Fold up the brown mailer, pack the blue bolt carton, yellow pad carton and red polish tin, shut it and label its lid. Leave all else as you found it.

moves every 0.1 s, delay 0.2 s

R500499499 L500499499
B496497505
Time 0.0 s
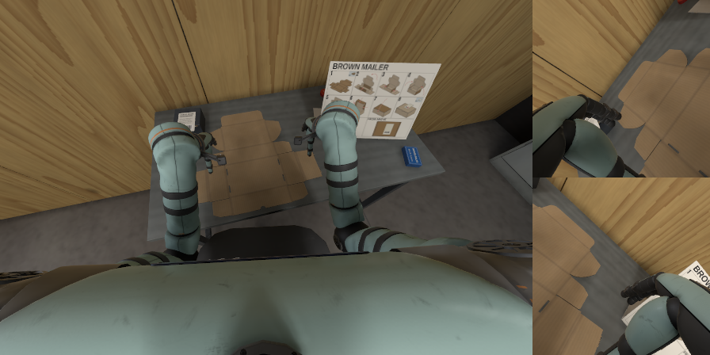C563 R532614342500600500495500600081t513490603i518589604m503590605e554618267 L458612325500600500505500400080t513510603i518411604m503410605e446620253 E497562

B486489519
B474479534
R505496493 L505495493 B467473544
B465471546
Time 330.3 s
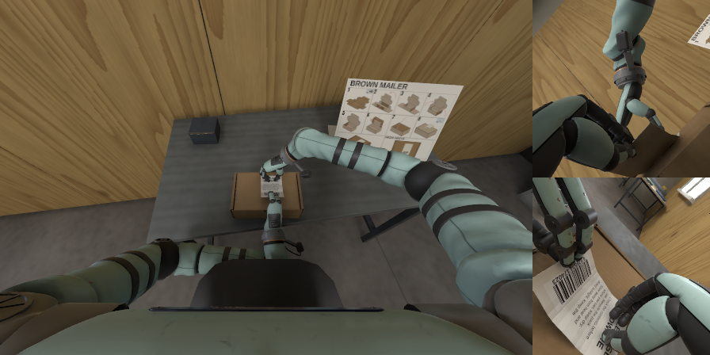C556 R504633338500600500400500503009t513528603i518548604m503550604e586579300 L504628317491550586500586450000t513465603i517458604m504457605e434616269 E500553

Rt500503500i499500500m500500501 Lt500501500i501500500m500499500
Rt500498501i500503501m500502502 Lt500501500i501499500
Rt500496502i500504502m500503502 Lt500502500i500498500m500498500
Rt500494502i500504502m500504502 Lt500502500i500497500m500497500
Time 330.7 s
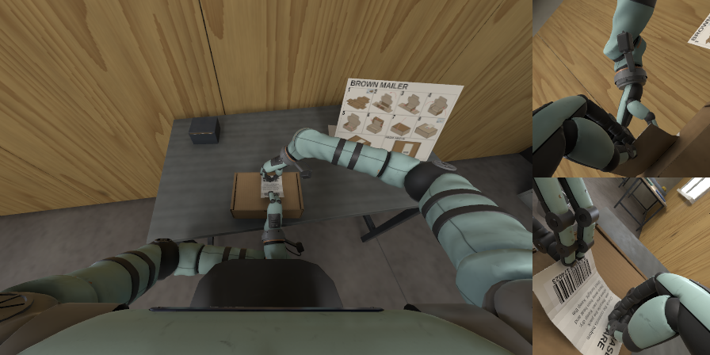C556 R503634338500600500400500503000t513537601i517545603m503547603e586579300 L504628317491550586501586450000t513467604i517457605m504456605e434616269 E500553

Rt499493502i500505502 Lt500506500i500494500m500493500
Rt499493502 Lt500514500i500488500m500488500
Rt499493502i500506502m500504502 Lt500520500i501484501m500488500
Rt499493502 Lt500519500m500488501
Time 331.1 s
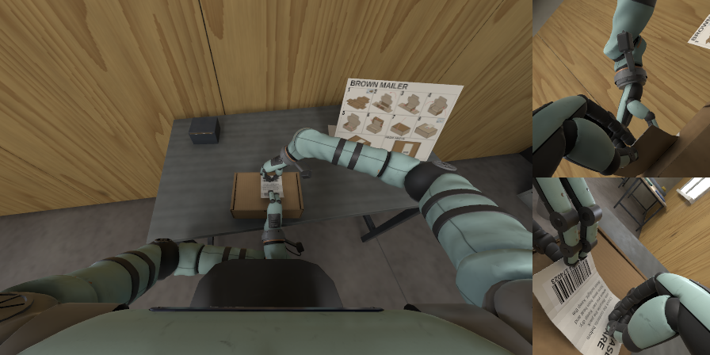C556 R503634338500600500400500503000t513535602i517545603m503548603e586579300 L504628317491550586501586450010t513473604i517450605m504449605e434616269 E500553

Rt499492502 Lt500515499
hold
hold
Ri500506502 Lt500496501
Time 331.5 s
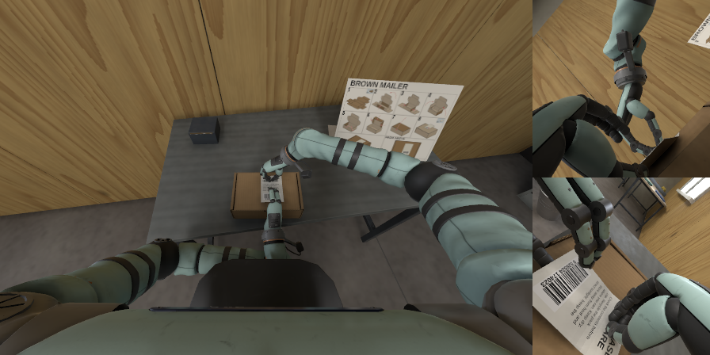C557 R503634338500600500400500503000t513534602i517546603m504548603e586579299 L504628317491550586500586450041t513491603i518438606m504438606e434616269 E500553

Rm500504502 Lt500492501
Lt500492501
hold
Lt500497500
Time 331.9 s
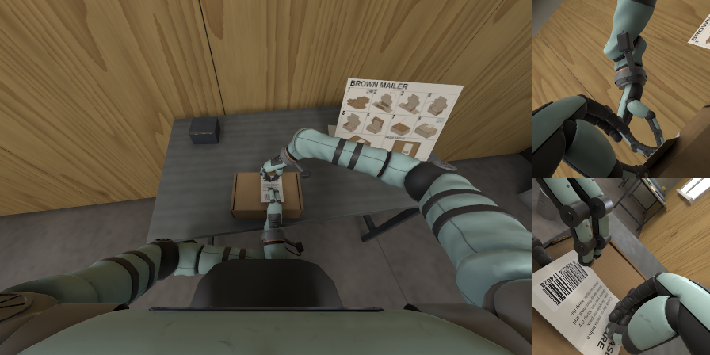C556 R503634338500600500400500503001t513533602i517546603m504548603e586579300 L504628317491550586501586450036t513487604i518438606m504437606e434616269 E500553

hold
L499499500
L499499501
hold
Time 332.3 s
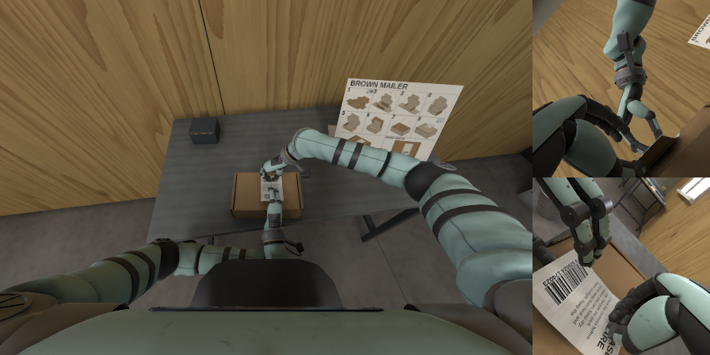C556 R503634338500600500400500503001t513533602i517546603m504548603e586579300 L504628317491550586500586450034t513484604i518438606m504437606e434616269 E500553

hold
hold
Ri501506502 L499499498
L499498496
L500498495
